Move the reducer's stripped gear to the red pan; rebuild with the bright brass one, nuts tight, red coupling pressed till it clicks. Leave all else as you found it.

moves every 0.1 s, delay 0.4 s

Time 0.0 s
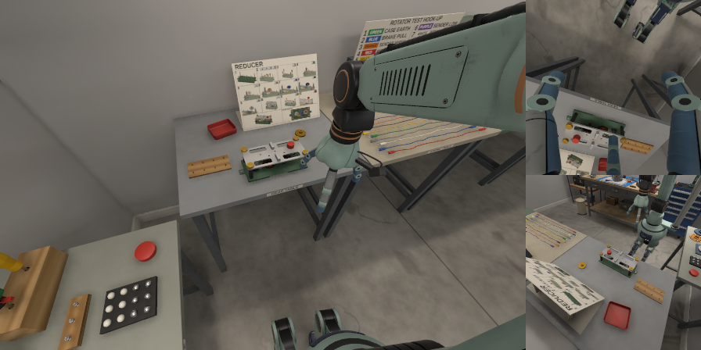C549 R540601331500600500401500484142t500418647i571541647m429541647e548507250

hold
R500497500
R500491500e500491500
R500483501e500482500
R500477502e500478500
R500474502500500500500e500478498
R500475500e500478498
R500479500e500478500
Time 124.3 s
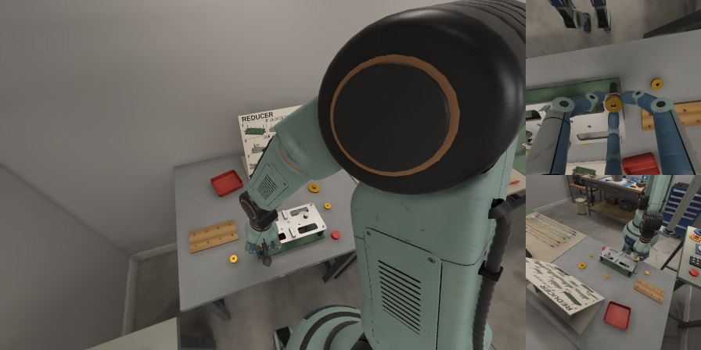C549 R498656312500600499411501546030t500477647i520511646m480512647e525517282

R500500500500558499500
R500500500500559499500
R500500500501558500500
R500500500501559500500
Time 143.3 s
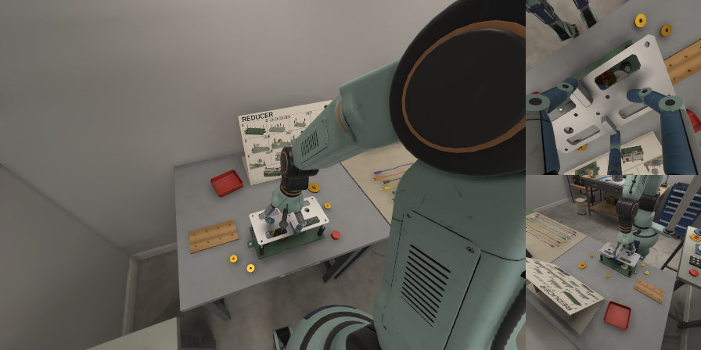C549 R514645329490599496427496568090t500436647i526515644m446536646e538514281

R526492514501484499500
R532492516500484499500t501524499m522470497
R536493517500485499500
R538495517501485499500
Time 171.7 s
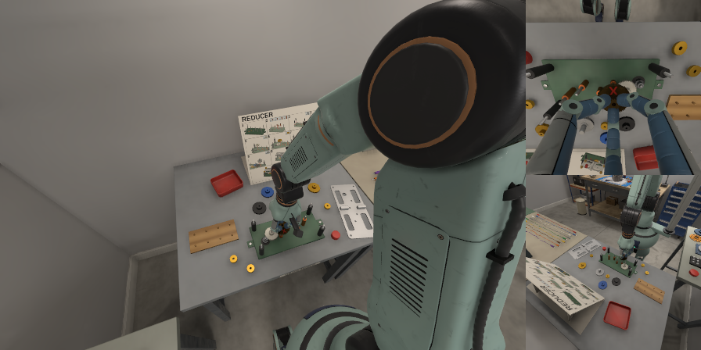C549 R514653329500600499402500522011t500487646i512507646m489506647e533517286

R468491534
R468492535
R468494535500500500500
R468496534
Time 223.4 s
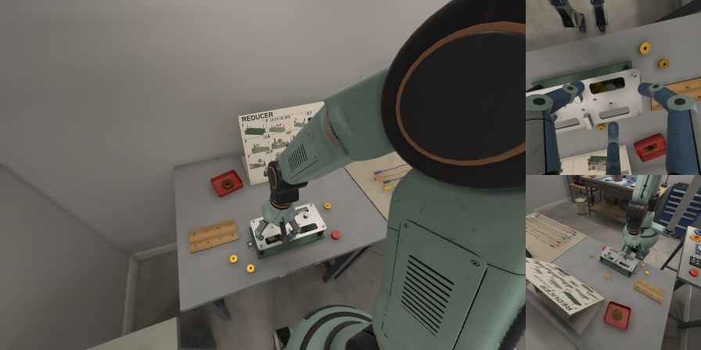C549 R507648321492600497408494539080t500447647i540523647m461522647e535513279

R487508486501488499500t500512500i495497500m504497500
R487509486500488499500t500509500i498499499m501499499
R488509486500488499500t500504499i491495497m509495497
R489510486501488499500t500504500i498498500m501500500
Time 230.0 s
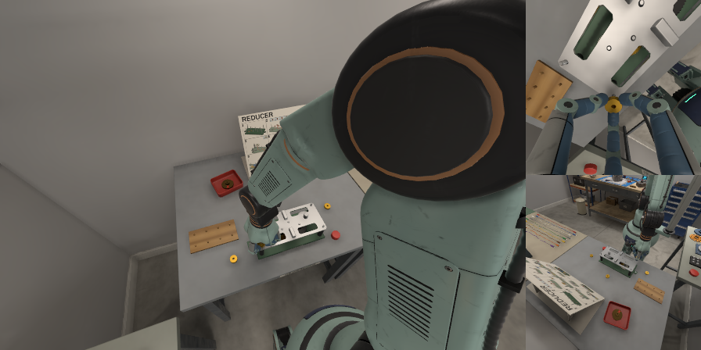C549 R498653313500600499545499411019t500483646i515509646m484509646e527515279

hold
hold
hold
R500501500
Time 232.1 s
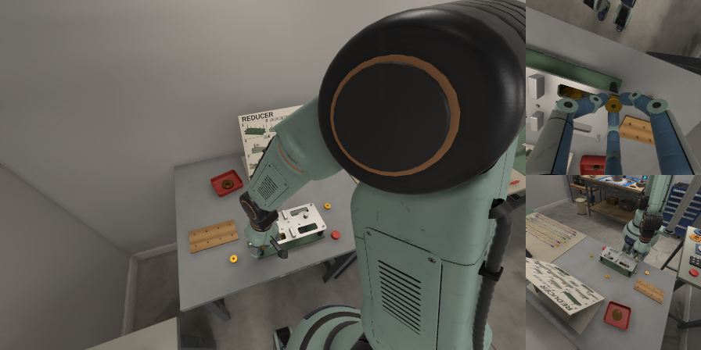C549 R499657312500600500400500499019t500483646i515509646m485509646e525517282

R500499501500558500500
R500499500500559500500
R501499500500558500500
R501499500500558500500
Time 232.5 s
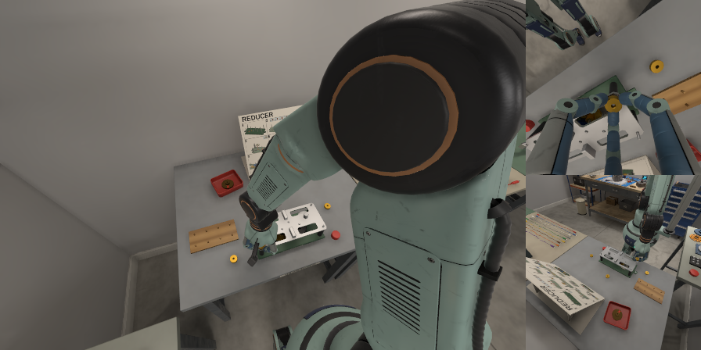C549 R498657312501600499445501583019t500482646i516509646m485509646e525517282

R500499500500558500500
R501499500500558500500
R501499500500558500500
R500499500500558500500
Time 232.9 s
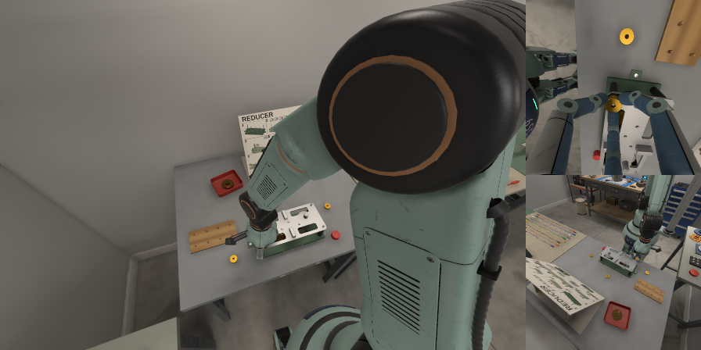C549 R498657312500600499519501598019t500482646i516508646m485509646e525517282

R500499500500559500500
R500499499500559500500t500509496i487496494m512491493
R500499499500558500500t500503499i496499498m504497498
R500499499500549499500t500499500i501500500m499500500
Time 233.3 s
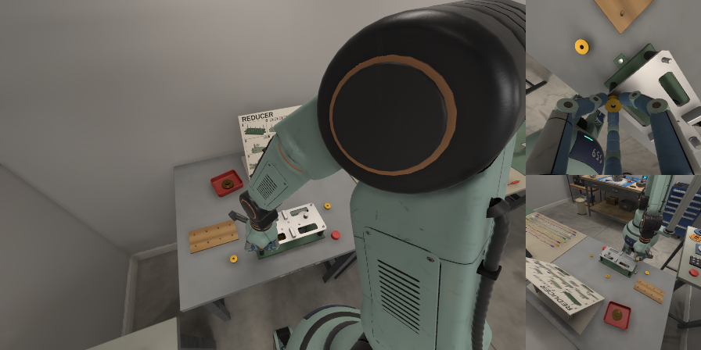C549 R498657312500600499588500547019t500482646i515509646m485509646e525517282

R500499499500509499500t500497500i503501500m497501500
R500499500500465500500t500496500i503502500m497502500
R500499500500445500500
R500500500500441500500m498502500
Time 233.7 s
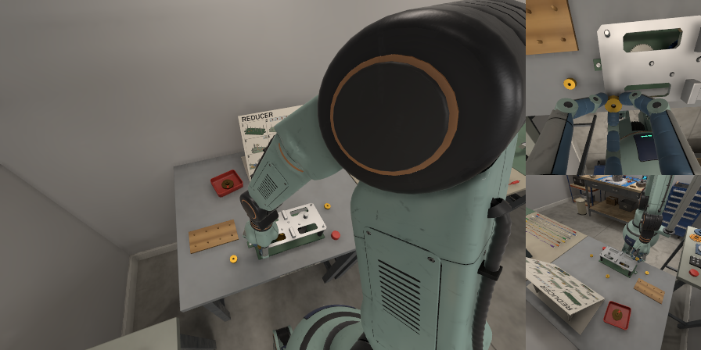C549 R498657312500600499593500462021t500482647i516509646m484509647e525517282

R500500500500441501500m498501500
R500500500500442501500i500501500
R500500500500442500500t500499500
R500500500500441500500
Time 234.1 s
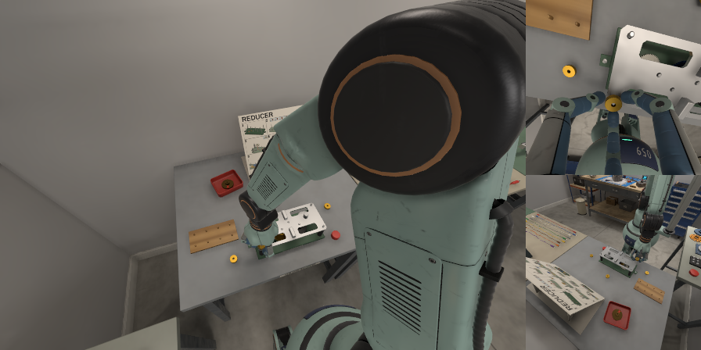C549 R498656312501600499599500511028t500478647i519510646m481511647e525517282

R500500500500442500500i501501500
R500500500500441500500
R500500500500441500500
R500500500500441500500
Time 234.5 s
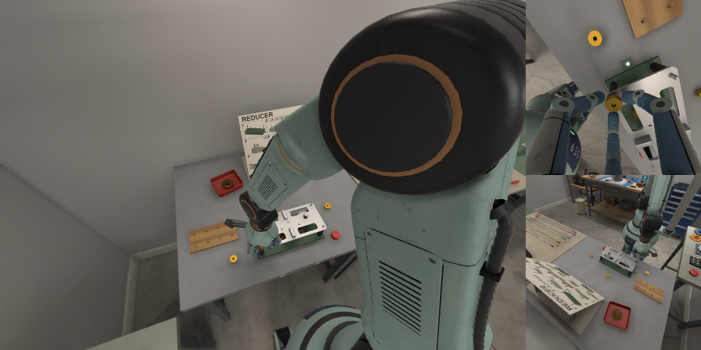C549 R498656312500600499553500584030t500477647i520511646m480512647e525517282

R500500500500442500500
R500500500500442500500
R500500500500441500500
R500500500500442500500
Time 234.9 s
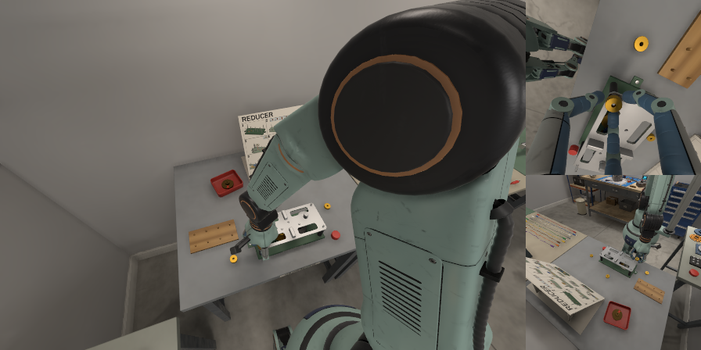C549 R498656312500600499467501595031t500476647i520512646m480512647e525517281

R500500500500442500500
R500500500500442500500
R500500500500442500500
R500500500500441500500
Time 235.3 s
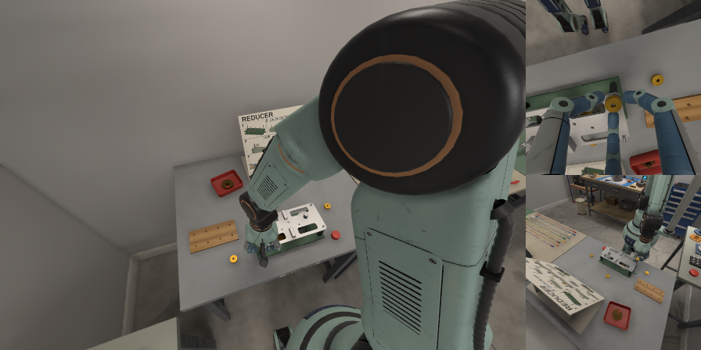C549 R498656312500600500406500534031t500476647i521512646m480512647e525517281

R500500501500442500500
R500500501500441500500
R500500500500442500500
R500500499500442500500t500505500i496498500m505497500
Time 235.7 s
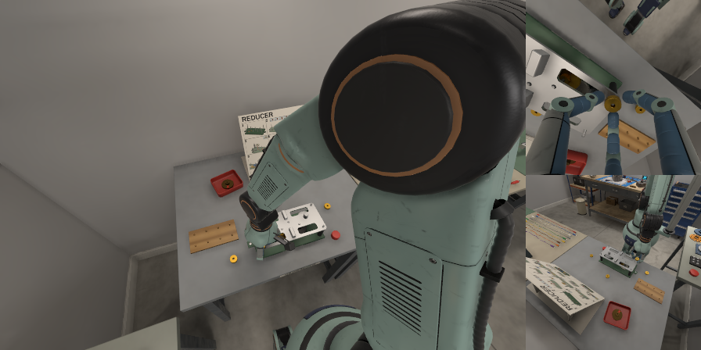C549 R498656312500600499421500439031t500476647i521512646m480512647e525517281

R500500500500441500500
R500500500500445500500t500505500i496498500m505497500
R500500500500467501500t500505500i496497500m505497500
R500500500500489501500t500501500i496497500m501500500
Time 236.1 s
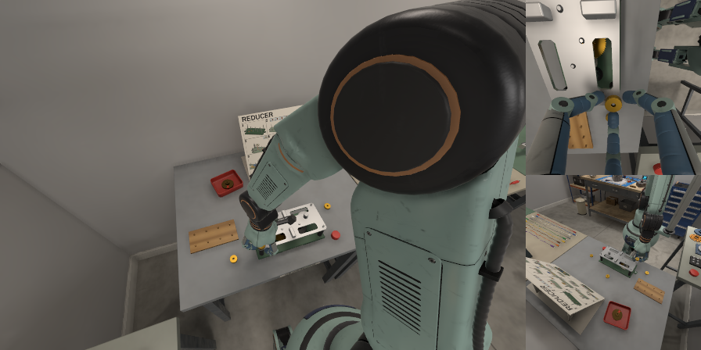C549 R498656312500600499487499401031t500477647i521512646m480512647e525517282

R501500500500498500500t500504498i497498498m505498497
Rt500508496i491494495m511494494
R500500500500504500500t500513494i487492492m517492491
R500500500500525500500
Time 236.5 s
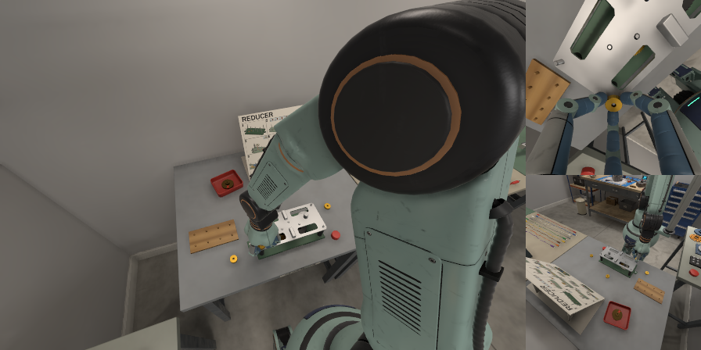C549 R498656312500600499548499412022t500481647i517510647m484509648e525517282

R500500499500547500500
R500499499500557500500t500510495i488495494m513492493
R500499500500559499500t500511495i486495493m514490492
R500500500500559499500t500513494i484495492m515489491
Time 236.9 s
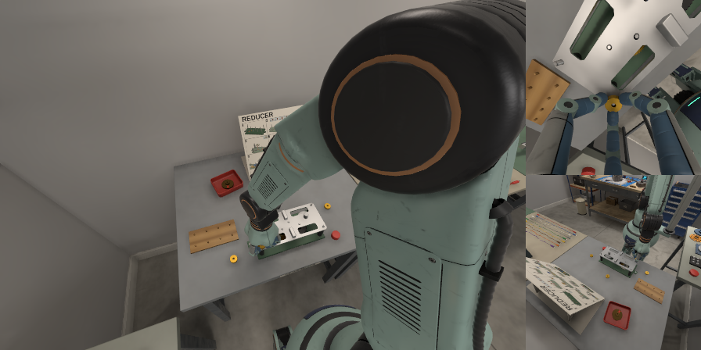C549 R498657312500600499542499409020t500482647i516509646m485508647e525517282

R500500499500558500500i483494492
R500499499500558500500i483495492
R500499500500559500500
R500500500500559500500
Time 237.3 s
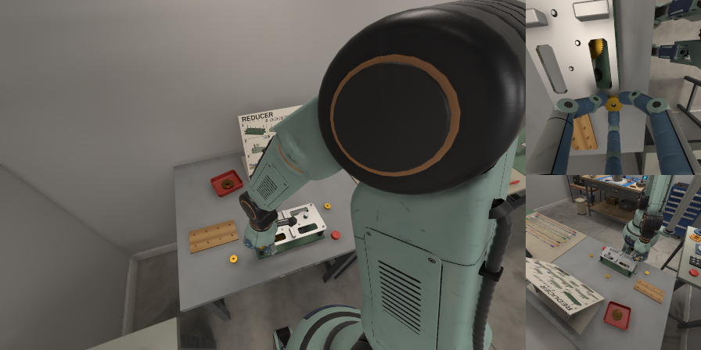C549 R498657312500600500459500409019t500482646i516508646m486509647e525517282

R500499500500559500500
R500499500500558500500
R500500500500559500500
R500500500500559500500m516488491
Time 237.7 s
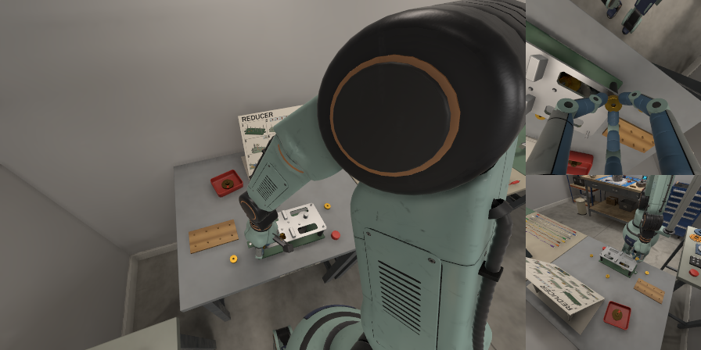C549 R498657312500600500403500475019t500482646i516508646m485509647e525517281

R500499500500558500500
R500499500500558500500
R500500500500559500500
R500500500500559500500
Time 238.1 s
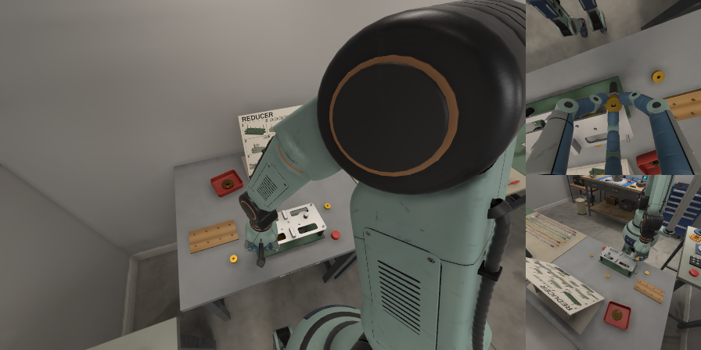C549 R498657312501600500420501560019t500482646i516508646m485509647e525517282

R500499500500559500500
R500500500500558500500
R500500500500558500500
R500499500500558500500
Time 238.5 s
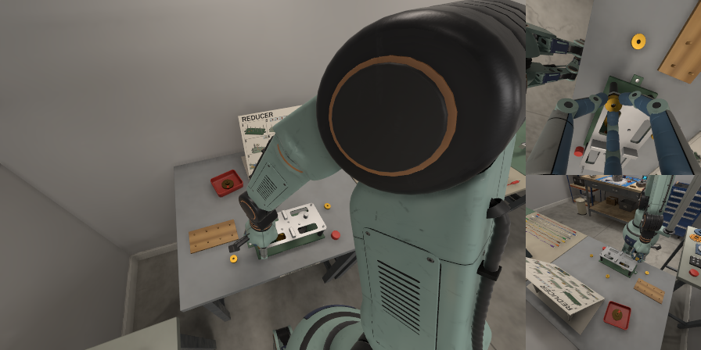C549 R498657312501600499496501600019t500482646i515509646m485508647e525517282

R501500500500559500500
R501500500500559500500
R500499500500558500500t500510495i488495494m513492492
R500500500500559500500t500503499i496498498m504497498
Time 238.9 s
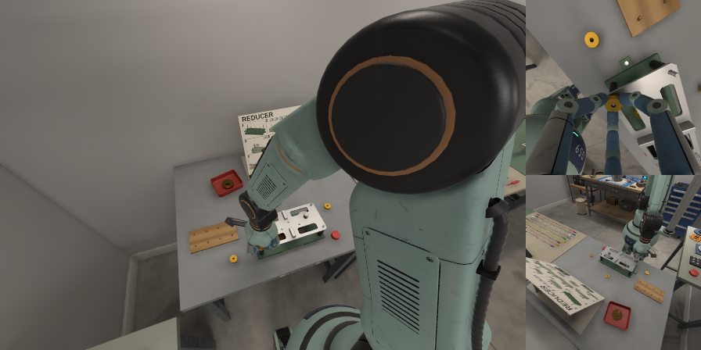C549 R498657312500600499575500566019t500482646i515509646m484508647e525517282

R500500500500550500500t500499500i501500500m499501500
R500499499500509500500t500497500i503502500m497501500
R500500499501465500500t500496500i503503500m496502500
R500500500501445500500
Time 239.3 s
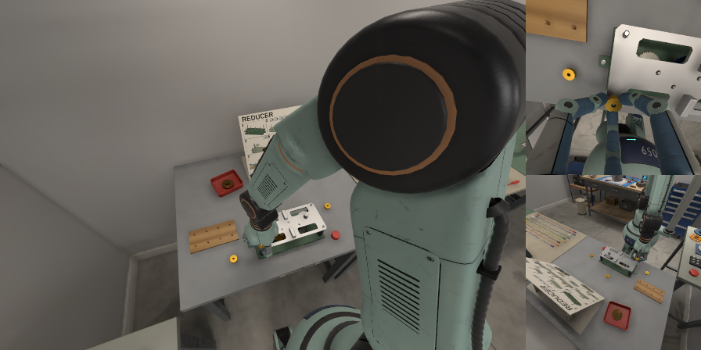C549 R498657312500600499598500482020t500482646i515509646m484508647e525517282

R500500500500441500500i501501500m497502500
R500500500500441500500i501500500
R500500501500442500500
R500500500500441500500m500501500
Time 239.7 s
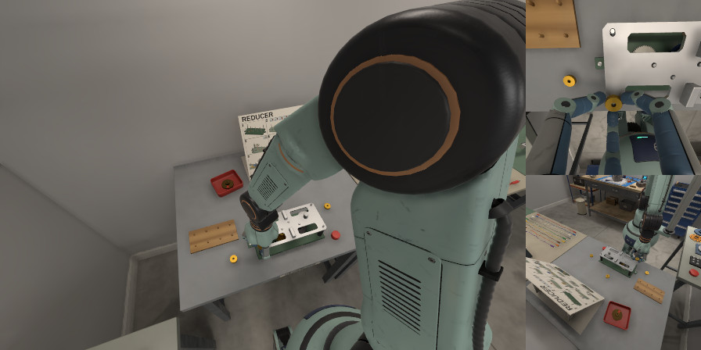C549 R498657312500600499599500488027t500478647i518511646m481510647e525517282

R500500500500442500500
R500500500500442500500
R500500500500442500500
R500500500500442500500
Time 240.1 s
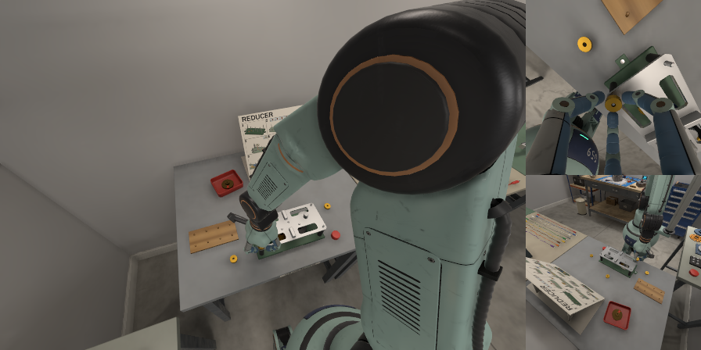C549 R498657312500600499571500571030t500477647i520511646m479511647e525517282

R500500500500441500500
R500500500500442500500
R500500500500441500500
R500500500500441500500
